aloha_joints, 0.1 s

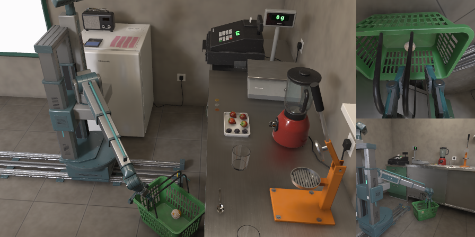R joints 56 70 165 165 25 -79 -114, 526 -541 352, 27 34 -90, -78 62 0, 34. Torso joints 333. Base. Camera 838 -2022 2053, -7 80 -59, 100 9 0
[0.980, 1.227, 0.165, 0.165, 0.435, -1.385, -1.994, 0.35, 0.333, 0.000, 0.000, 0.000]

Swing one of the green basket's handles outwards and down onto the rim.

[0.909, 1.286, 0.147, 0.147, 0.245, -1.345, -1.870, 0.35, 0.333, 0.000, 0.000, 0.000]
